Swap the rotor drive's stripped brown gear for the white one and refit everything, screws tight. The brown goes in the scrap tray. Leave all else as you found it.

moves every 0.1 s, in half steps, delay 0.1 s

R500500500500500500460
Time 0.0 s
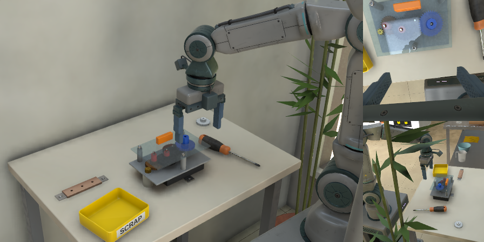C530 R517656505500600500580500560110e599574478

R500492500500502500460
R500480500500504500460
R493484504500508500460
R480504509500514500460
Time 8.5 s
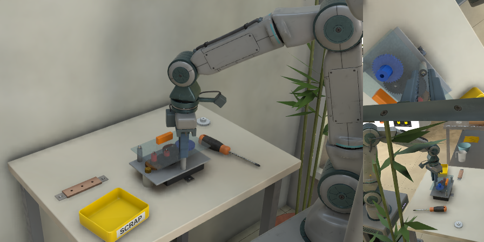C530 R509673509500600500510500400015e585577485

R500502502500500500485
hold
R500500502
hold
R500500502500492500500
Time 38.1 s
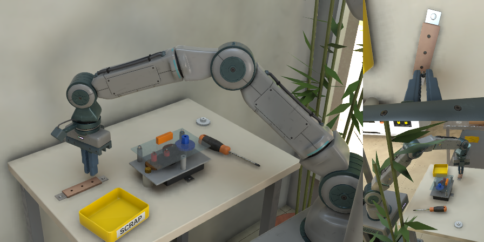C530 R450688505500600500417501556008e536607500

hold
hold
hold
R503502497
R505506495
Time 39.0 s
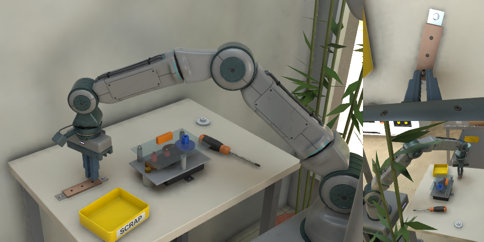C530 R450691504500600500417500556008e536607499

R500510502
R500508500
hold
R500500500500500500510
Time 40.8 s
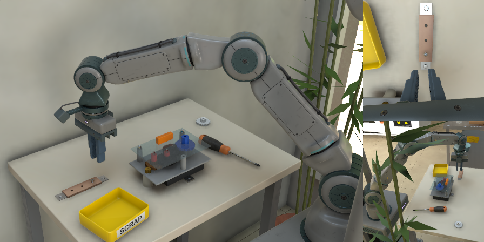C530 R456675507500600500432500573016e543600498

R572470531500536498500
R572476531500534498500
R567486530500532500500
R560496526500530500500
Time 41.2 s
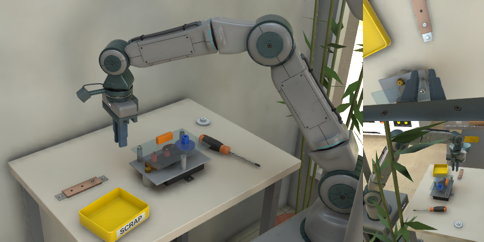C530 R470668513500600500454500589016e556590497

R542512518500524500500
R523524511500518498500
R510526506500510498500
R502522501500510500500
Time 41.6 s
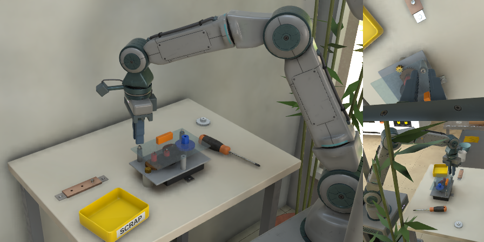C530 R480670517500600500471500596016e563586496

R500512500500542500500
R500502498500578500500
R500498500500596500500
R500500500500598500500
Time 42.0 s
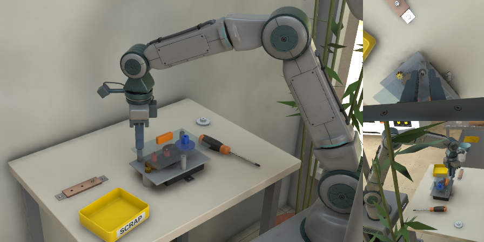C530 R480673517500600500501500600016e562586495

R500500500500600500500
R500500500500600498500
R500498500500600498500
R498500500500600500500
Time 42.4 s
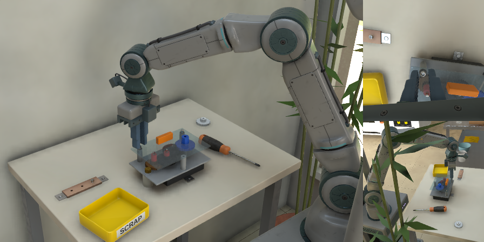C530 R480673517500600500568500573016e561586492

R500500500500600500500
R502500500500600500500
R500500502500598500500
R500500500500598500500e492502477
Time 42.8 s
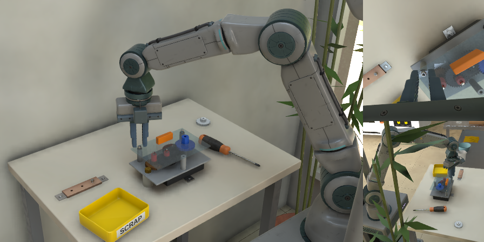C530 R480673517500600500600500508016e560586489

R500500500500600500500
R500500498500594498500
R500498502500558500500
R500500502500522500500
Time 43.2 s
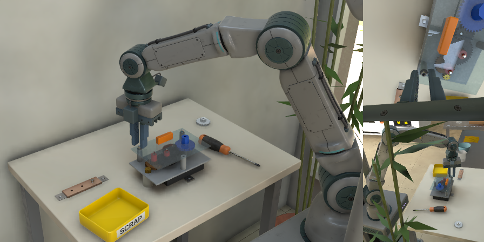C530 R480673517500600500581500441016e558587484

hold
R500500500
hold
R501502498
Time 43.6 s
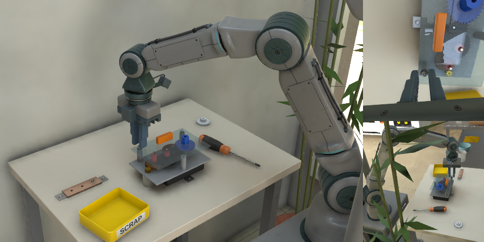C530 R480673517500600500574500433016e558587484

R501506496500500500484
hold
hold
hold
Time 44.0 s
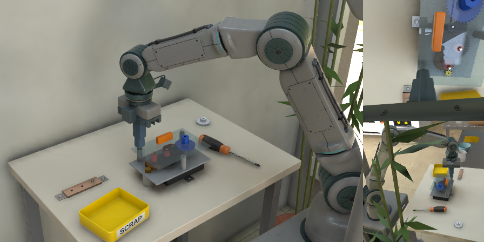C530 R480673517500600500574500433000e558587484

R500502500500492500500
R500502500500454500500
R500502500500412500500
R498502500500392500500
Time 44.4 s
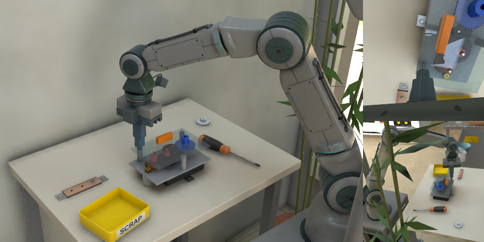C530 R480673517500600500587500451000e558586484

R498502500500388502500
R500502498499388502500
R500502498500388500500
R500502500500388500500
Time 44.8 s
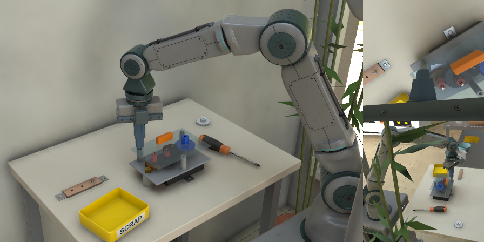C530 R480673517500600500595500531000e560586488

R498502500500388500500
R498502500500388500500
R498502500500388500500
R500502500500388500500
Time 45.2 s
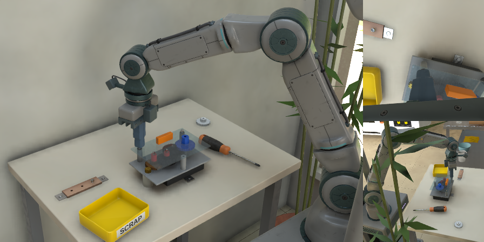C530 R480673517500600500542500591000e561586492

R500502500498388500500
R500502500498388500500
R500502500500390500500
R500502500500390500500
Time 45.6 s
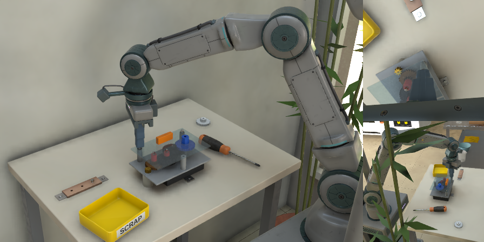C530 R480673517500600500462500592000e562586496

R500502498500388500500
R500502500500388500500
R500502500500388500500
R500502500498388500500
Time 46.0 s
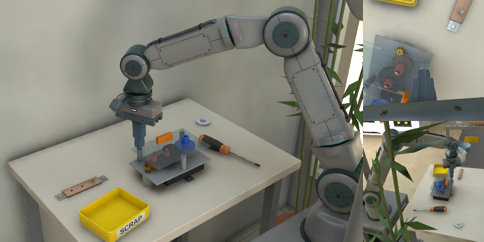C530 R480673517500600500406500535000e563587500

R500504500498388500500
R500504500500388500500
R500504500500388500500
R500504498500390500500
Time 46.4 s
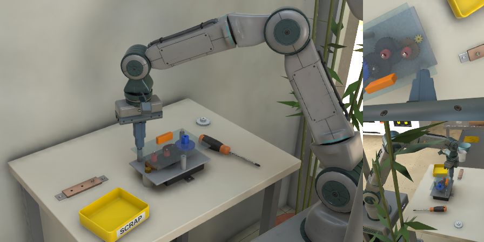C530 R480673517500600500411500455000e564588505

R501504498500404500515
R502504500500480498500
R502504500498564499500
R500504500500606500500
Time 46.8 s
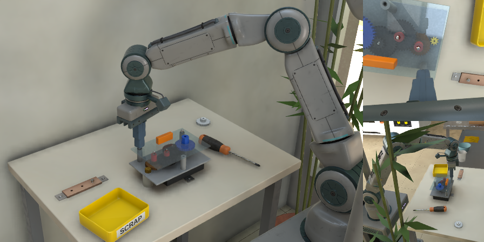C530 R480673517500600500434500425000e565589508

R500504502500614500500
R500502500500616500500
R498500500500616500500
R500498500500614500500
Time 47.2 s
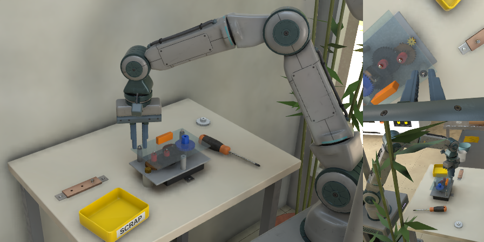C530 R480674517500600500400500498015e564588504

R500498500500612500500
R500500500500612500500
R502500500500614500500
R500500502500614498500
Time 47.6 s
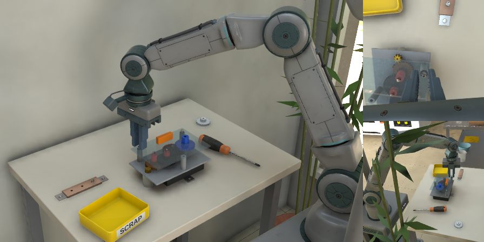C530 R480673517499600500432500573015e563587499

R500498500500612498500e492498475
R500500500500612500500
R500500500502612500500
R500500502500612500500
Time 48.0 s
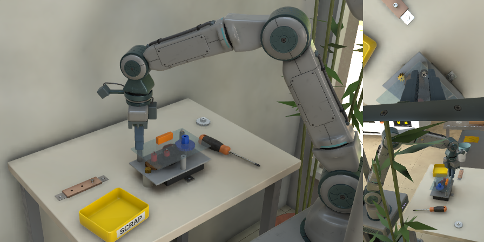C530 R480673516500600500508500600015e562586494

R500500500500612500500
R500498500500614500500
R500500500500614498500
R500500500500612498500
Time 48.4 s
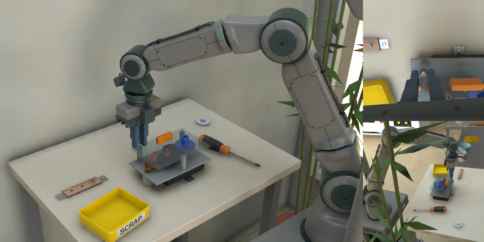C530 R480673517500600500579500561015e561586491

R500500500500612500500
R500500500500612500500
R500500500500612500500
R500500500500614500500
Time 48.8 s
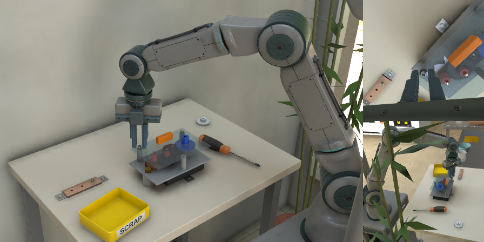C530 R480674517500600500598500483015e559586487

R500500500500614500500
R500500500500612500500
R500500500500612498500
R502500500500612498500e489504474
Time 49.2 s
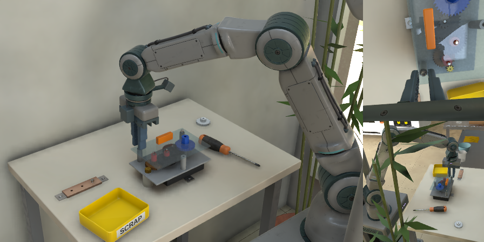C530 R480673517500600500553500415015e558587484

R500500500500606500500
R500500498500566500500
R500500502500524500500
R500500502
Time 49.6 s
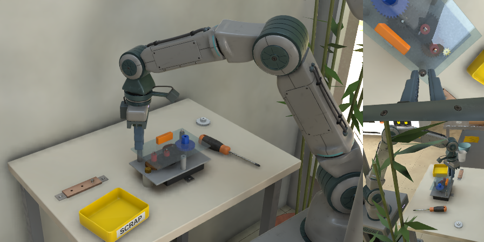C530 R480674517500600500496500400015e556587479

hold
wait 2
R499500502500500500485
hold
hold
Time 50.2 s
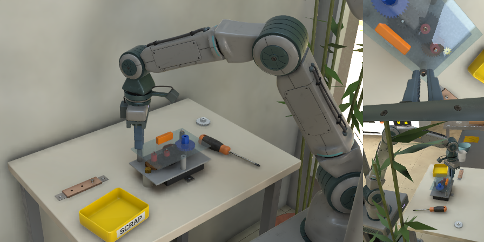C530 R480674517500600500495500400008e556587479

hold
R500500502500492500500
R500500502500454500500
R500500502500412500500
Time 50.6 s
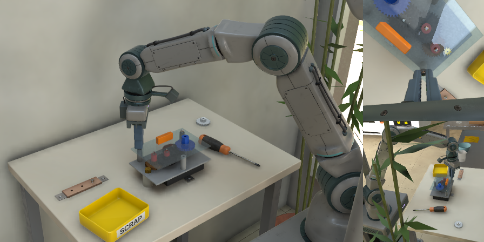C530 R480674517500600500502500400008e556587480

R500500502500392502500
R500500502500388502500
R500498502500388502500
R499498502500386502500
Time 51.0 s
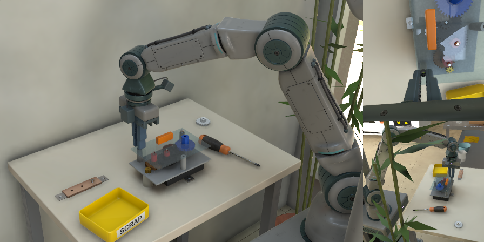C530 R480674517500600500571500430008e558587483

R499500502500386502500
R498500500500388500500
R498498500500386500500
R498498500500386502500
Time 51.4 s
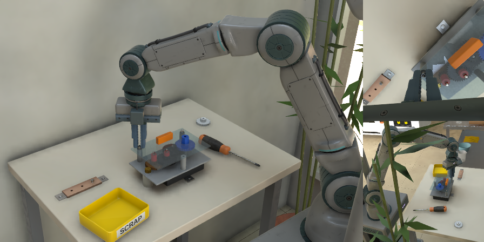C530 R480674517501600500600499506008e559586487

R498498500500388502500
R500498500500388502500
R500500500500386500500
R500500500500386500500
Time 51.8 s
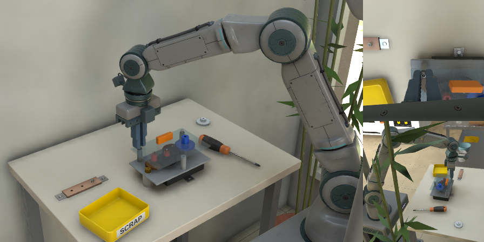C530 R480673517499600500563500578006e561586491

R500504500500388500500
R500502500500414500500
R500502500500458500500
hold
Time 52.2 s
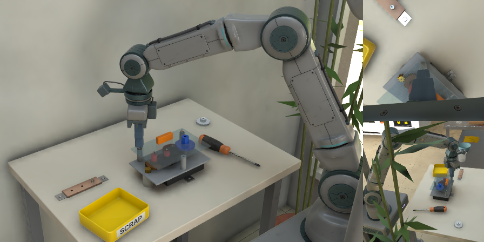C530 R480673517500600500498500600000e562586495

R500502500
R500500500500500500515
hold
R500498500
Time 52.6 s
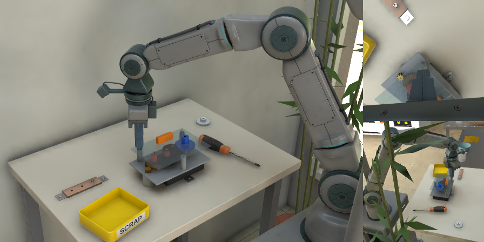C530 R480673517500600500496500600014e562586495

hold
hold
R500504500
R500508500
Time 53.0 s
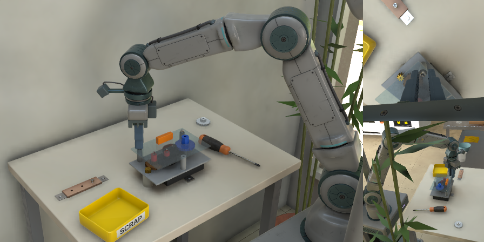C530 R480673517500600500496500600015e562586495

hold
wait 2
R502502500
hold
hold
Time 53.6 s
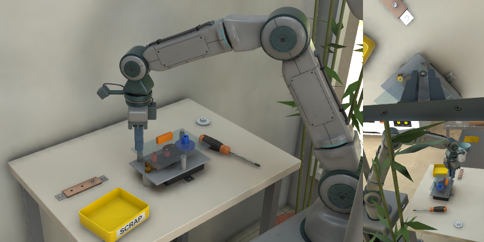C530 R480674517500600500496500600015e561586495

R502502500500500498485
hold
hold
hold
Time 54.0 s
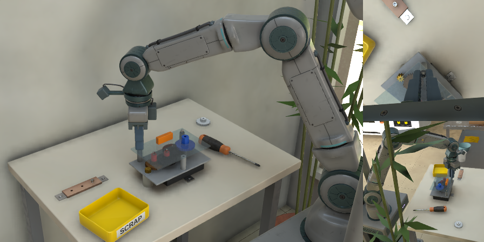C530 R480674517500600500496500600008e561586495

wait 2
R500502500500496500500
R500502500500476500500
R500502500500452500500
R500502500500424500500
R500502500500400500500
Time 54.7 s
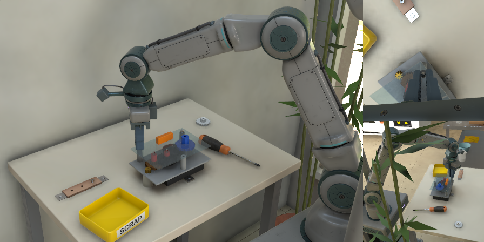C530 R480674517500600500479500598008e562586496

R500502500500390500500
R500502500500388500500
R500502500498388499500
R500502500498388499500
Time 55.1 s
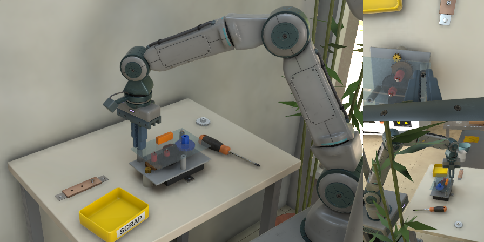C530 R480674517500600500417500556008e563587500

R500502500500388500500
R500502500500388500500
R500504500500388500500
R500504500498396500500
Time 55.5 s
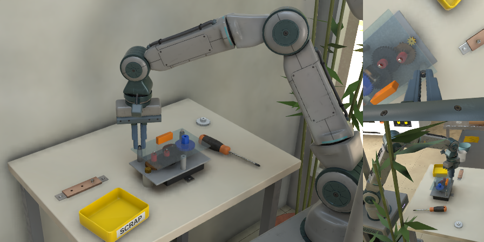C530 R480674517500600500403500477008e563588504

R500504500498434500500
hold
R500504500500496500500
hold
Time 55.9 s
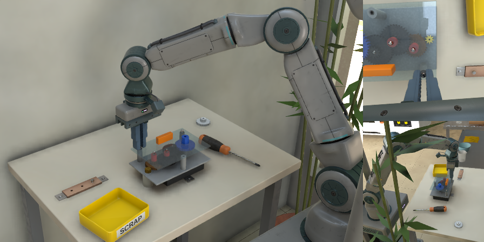C530 R480674517500600500426500433008e564588507

hold
R500500500500500500500
hold
hold
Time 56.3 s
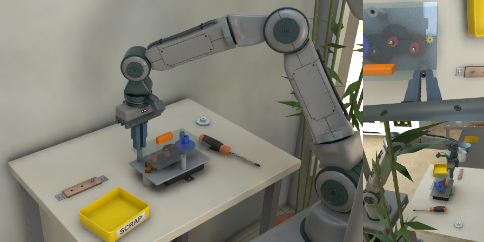C530 R480674517500600500427500432008e564588507

hold
R500502500500546500510
R500502500500590500507
R500502500500606500500
R500502502500606500500
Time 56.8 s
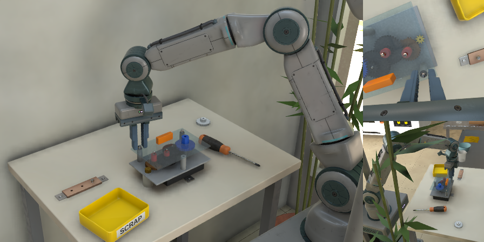C530 R480674517500600500405500468015e564588506

R501502504500606500500
R500502502502606500500
R500502502501606498500
R502502501500608498500
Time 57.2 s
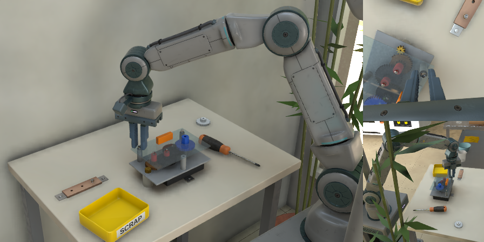C530 R480674517500600500410500544015e563587501

R500502502500608500500
R500500502502606500500
R500500502500606500500
R500500502500606500500
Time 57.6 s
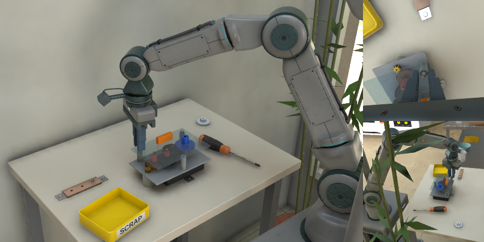C530 R480674517500600500468500595015e562587497

R500500500500606500500
R500500498500606500500
R500500500500606500500
R500500500500606500500
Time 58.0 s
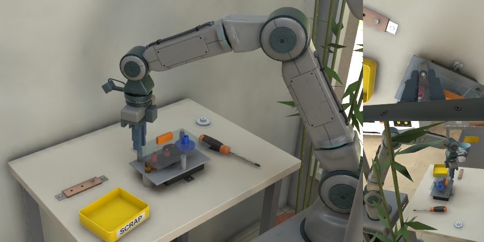C530 R480674517500600500544500590015e561586494

R500500500500606500500
R502500500500606498500
R502500500500606498500
R500500500500606500500
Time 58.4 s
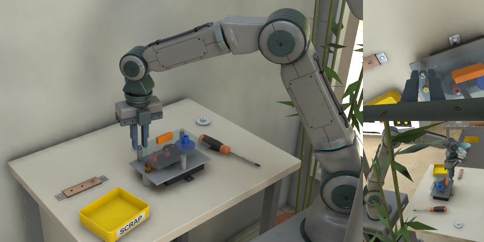C530 R480674517501600500595500532015e560586490

R500500500500606500500
R500500500500606500500
R498500500500606500500e492502475
R500500500500606500500
